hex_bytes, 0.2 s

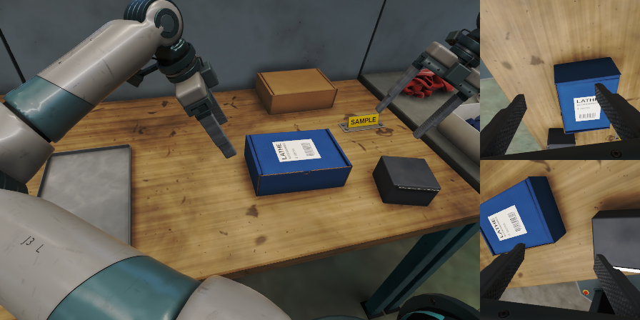R 402 404 587, -44 90 -8, 86 39 -32, 100. L -11 406 507, 44 89 9, -20 0 98, 100. Base. Camera 612, 4 69 73, 100 -5 0

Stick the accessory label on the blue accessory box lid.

7FF8008007F681180F3738088007F780080080037F800800800
